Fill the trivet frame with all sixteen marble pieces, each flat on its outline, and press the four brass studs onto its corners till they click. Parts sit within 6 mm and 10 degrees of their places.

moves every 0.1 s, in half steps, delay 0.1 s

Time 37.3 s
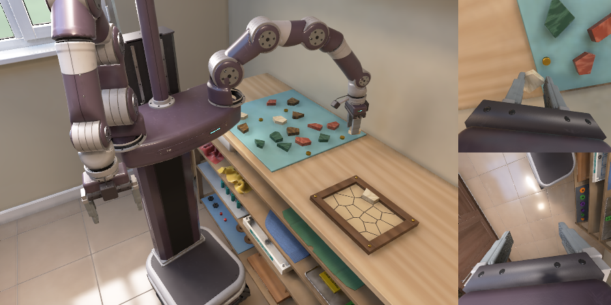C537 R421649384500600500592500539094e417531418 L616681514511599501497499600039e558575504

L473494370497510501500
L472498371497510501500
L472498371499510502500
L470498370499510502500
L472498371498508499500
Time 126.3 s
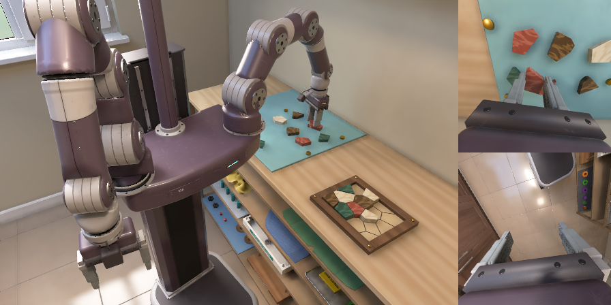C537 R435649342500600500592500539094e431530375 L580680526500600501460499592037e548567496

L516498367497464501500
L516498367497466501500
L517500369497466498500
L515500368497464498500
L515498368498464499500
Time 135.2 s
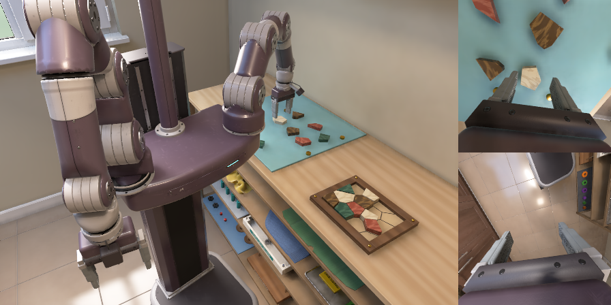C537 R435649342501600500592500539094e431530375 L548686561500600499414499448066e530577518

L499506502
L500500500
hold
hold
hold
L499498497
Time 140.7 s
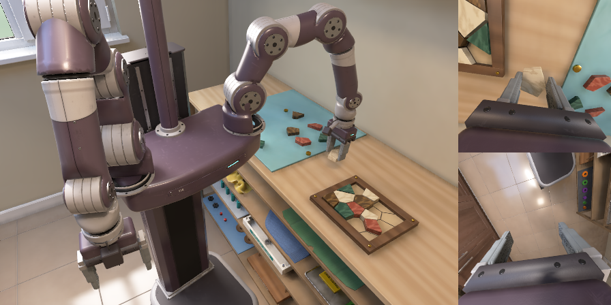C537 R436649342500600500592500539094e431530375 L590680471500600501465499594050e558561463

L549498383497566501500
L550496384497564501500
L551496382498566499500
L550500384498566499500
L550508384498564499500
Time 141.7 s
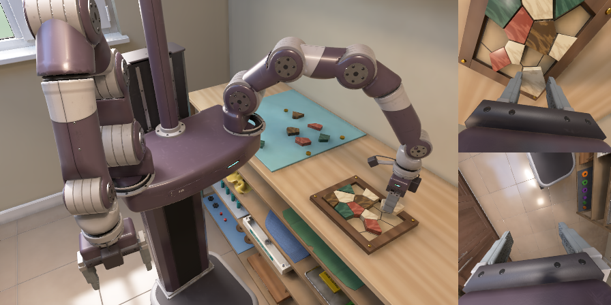C537 R436649341500600500592500539094e431530375 L615686416499600501566500575050e569578431

hold
hold
hold
hold
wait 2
L498498503
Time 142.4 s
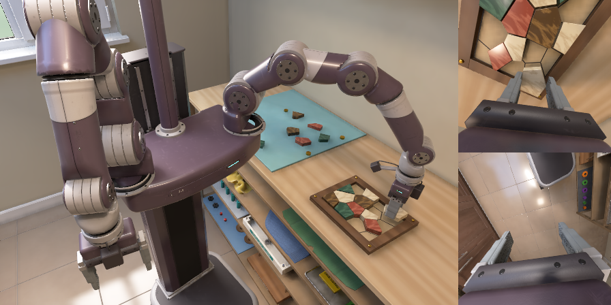C537 R436649342500600500592500539094e431530375 L616687415500600500567500574050e570579431

hold
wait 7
L497498501
L497502501
L497506501
L497508501
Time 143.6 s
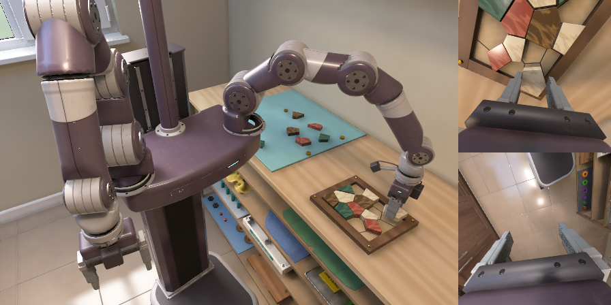C537 R436649342500600500592500539094e431530375 L616688415500600500567500574050e570580431

L497510501
L497510501
L497508501
L500508500
L500508500
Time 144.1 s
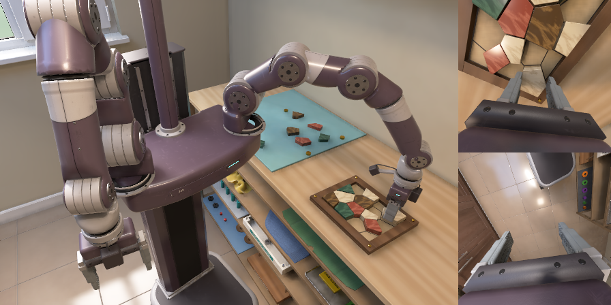C537 R436649342500600500592500539094e431530375 L616691415500600500567500574050e571583431

L500506500
L500502500
hold
hold
L497498501498500499514
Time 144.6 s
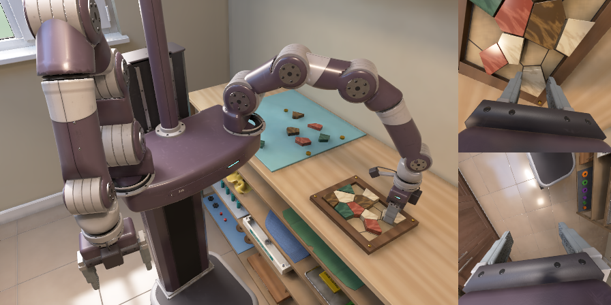C537 R436649342500600500592500539094e431530375 L616693415500600500567500574050e571584430

L497498501500500500505
L499496502500500500500
hold
hold
L497490501
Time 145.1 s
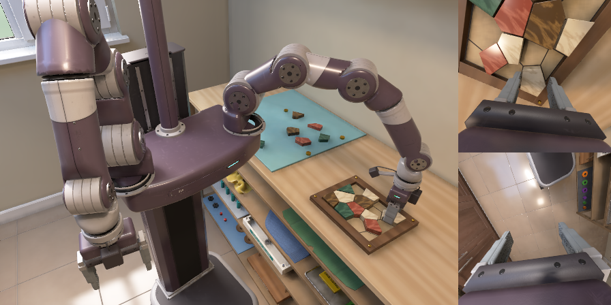C537 R436649342500600500592500539094e431530375 L616693415500600500567500574055e571584431

L497476501500500500491
L496460511
L492448526
L486450557
L480460592
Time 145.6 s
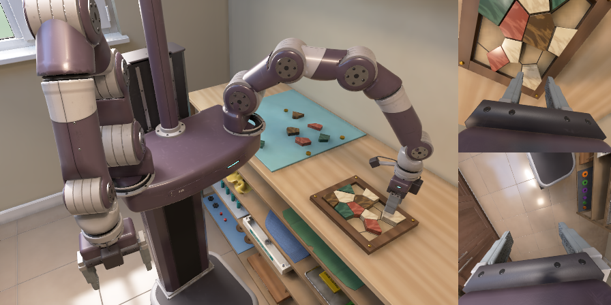C537 R436649341500600500592500539094e431530375 L614682424501600500567500574046e568574435

L474476614500498500500
L472492622
L473498628501498503500
L473500628
L472500629502498501500
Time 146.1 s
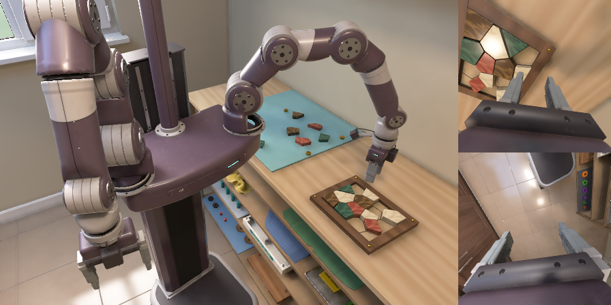C537 R436649342500600500592500539094e431530375 L608680453500600499566501575046e566566454

L472500629
Re501500498 L472500629503498499500e481502574
L471500628
L471498628502498501500
L471498628
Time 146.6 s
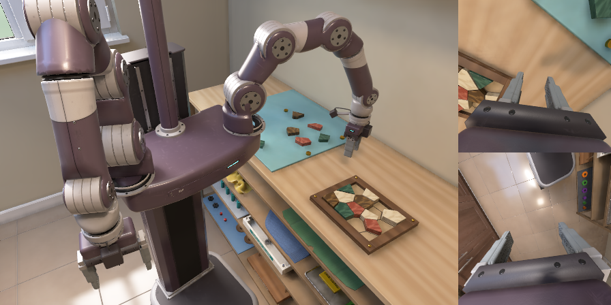C537 R436649342500600500592500539094e431530375 L601680488501600499565501576046e561566475

L473500628503498502500
L475500629
L472500629503498499500
L471500628
L472504627502498501500
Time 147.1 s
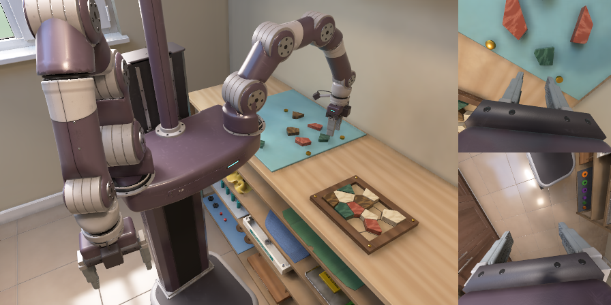C537 R436649342500600500592500539094e431530375 L594680522500600499564501577046e555571494

L473512625502498501500
L476522611
L482526584
L488522553
L494516522
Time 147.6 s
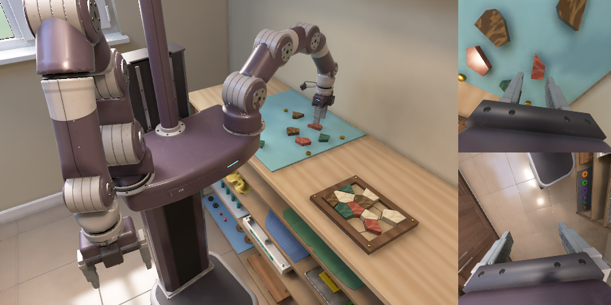C537 R435649342500600500592500539094e431530375 L588686547500600498563501577046e552583508

L497510505
L498504499503498499500
hold
hold
hold
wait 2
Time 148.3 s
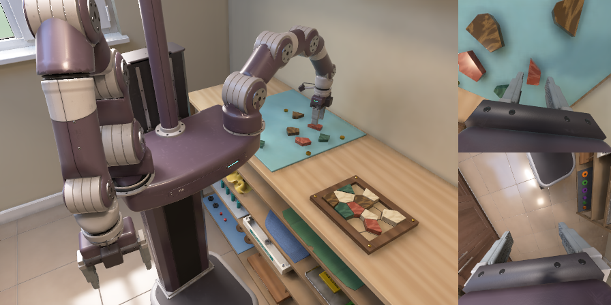C537 R435649342500600500592500539094e431530375 L588687548500600500563500578046e552584508

L500498496
hold
hold
hold
L499506497
L501514498
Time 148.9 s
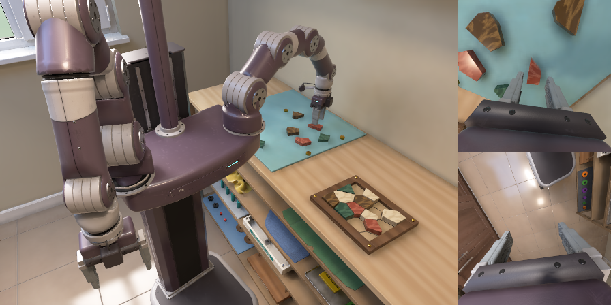C537 R435649342500600500592500539094e431530375 L588687548500600500563500578046e552585508

L501520498
L499522497
L499518497
L499512497
hold
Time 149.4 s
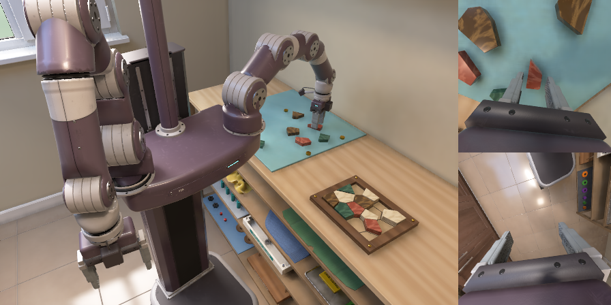C537 R435649342500600500592500539094e431530375 L588693547500600500563500578046e553589509

L498500499
L498498499500500500479
hold
hold
hold
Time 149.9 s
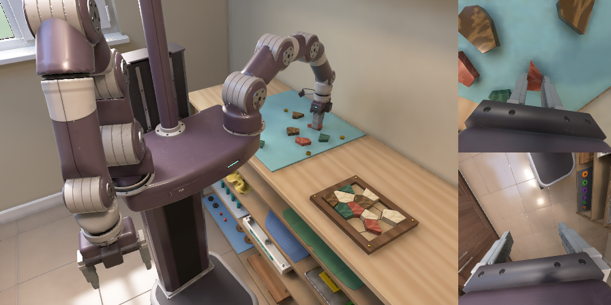C537 R435649342500600500592500539094e431530375 L588694547500600500563500578029e553589509

hold
L500498500500502500494
hold
L498496499
L499492497
L499482497
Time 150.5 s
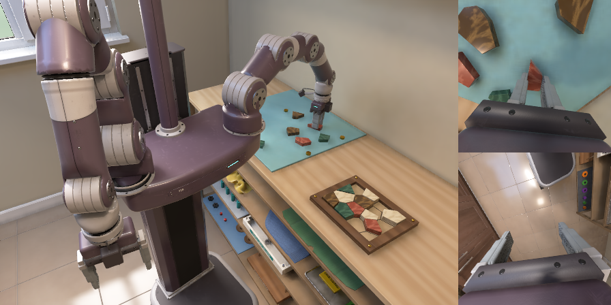C537 R436649342500600500592500539094e431530375 L588693547500600500563500577029e553589509

L498472499
L497472498
L498476496
L499486497
L500492500
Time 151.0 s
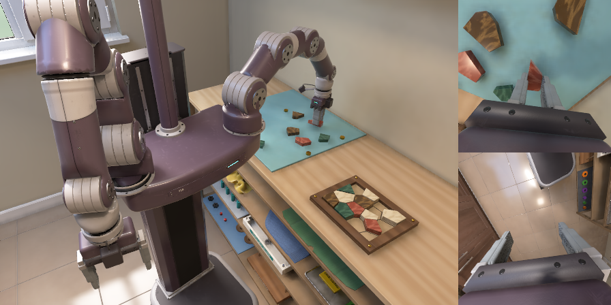C537 R435649342500600500592500539094e431530375 L588688547500600500563500577029e552584508

L500496500
hold
hold
L500490484500490500500
L505482464500476500500
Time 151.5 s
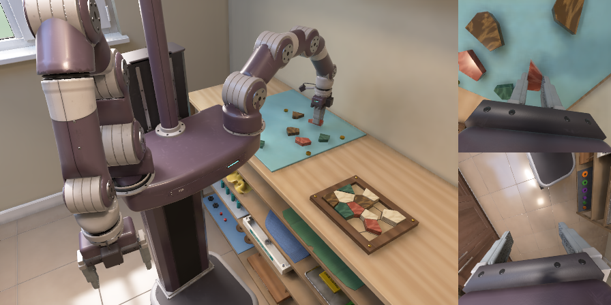C537 R435649342500600500592500539094e431530375 L588687546500600499561500579029e552583508

L513474429500456500500
L519470398500436500500
L521472378500422500500
L521478369497418501500
L524488369497416501500
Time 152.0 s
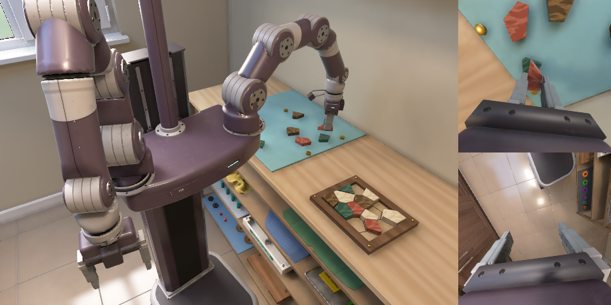C537 R435649342500600500592500539094e431530375 L594680520500600501505499600029e556570492

L523496370498416499500
L524500369498416499500
L522498368497416501500
L523498366497414501500
L521498369497416498500
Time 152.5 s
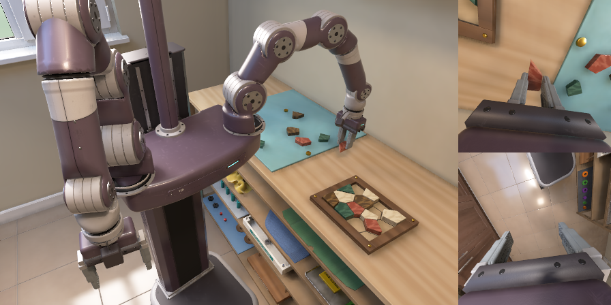C537 R436649342500600500592500539094e431530375 L601680485499600501433499574029e562566472

L523498370497416498500
L524498369498414499500
L524500369498416499500
L524500369498416499500
L523508370498416499500
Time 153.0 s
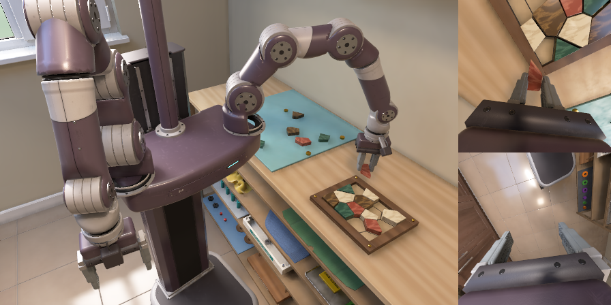C537 R436649342500600500592500539094e431530375 L608680450499600501400499504029e565567451

L523514375497418498500
L518522395497432498500
L514524423498450499500
L507520456498472499500
L503514483499490497500
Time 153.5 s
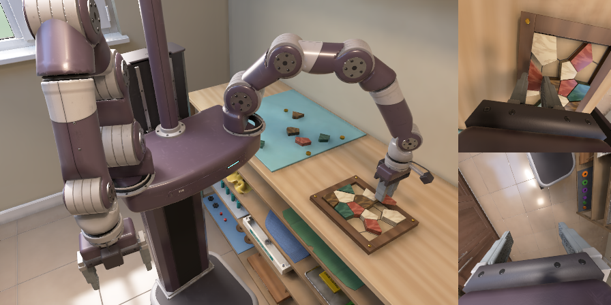C537 R436649341500600500592500539094e431530375 L613686426499600500413500451029e569575437

hold
hold
hold
hold
hold
hold
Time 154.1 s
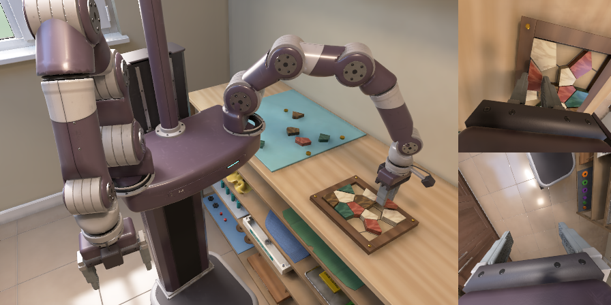C537 R436649341500600500592500539094e431530375 L613687426500600500413500451029e569576437

L496498502
hold
L498496503500498500500
L499496502
hold
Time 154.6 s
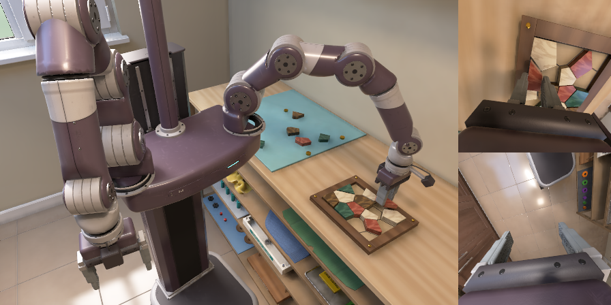C537 R436649342500600500592500539094e431530375 L613687426500600500414500450029e569576437

hold
L497498501
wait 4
L497500501
L498504499
L498508499
L497508501
L497508501
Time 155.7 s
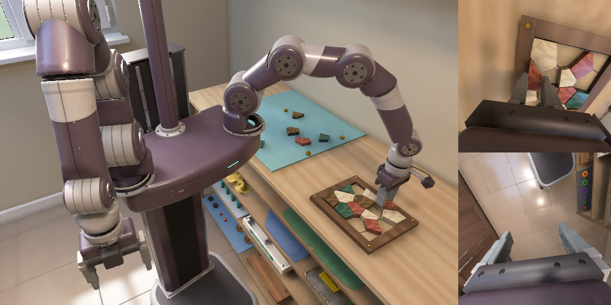C537 R436649342500600500592500539094e431530375 L613689426500600500413500450029e569578437

L499508502
L499508502
L499508502
L497508501
L497506501
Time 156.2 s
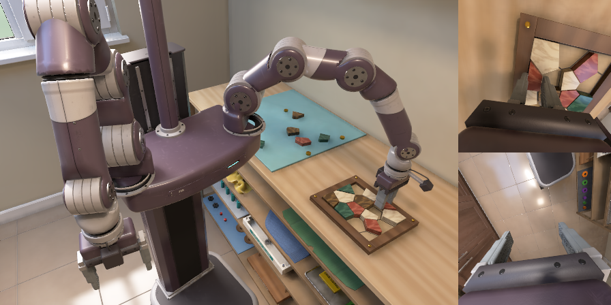C537 R436649342500600500592500539094e431530375 L613692426500600500413500450029e570580437

L497504501
hold
hold
L498498499500502500514
L498498499500502500505
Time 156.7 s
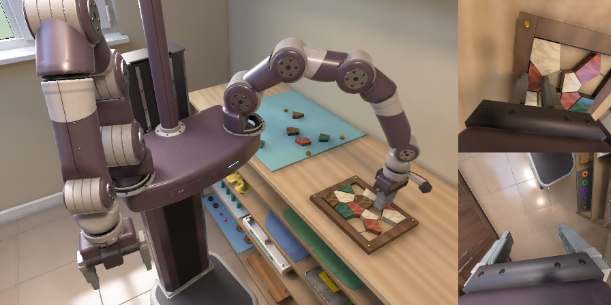C537 R436649342500600500592500539094e431530375 L613693426500600500413500450034e570581437

L499498502
hold
hold
L497488501
L497474501498500499518
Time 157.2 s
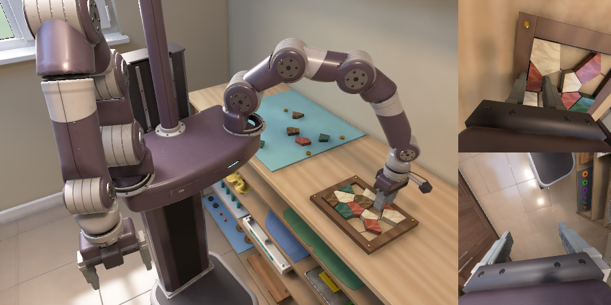C537 R436649342500600500592500539094e431530375 L613692426500600500413500451034e570580437

L491458511500498500500
L485448526
L470452557502496501500
L455462587502492501500
L442478605502490504500
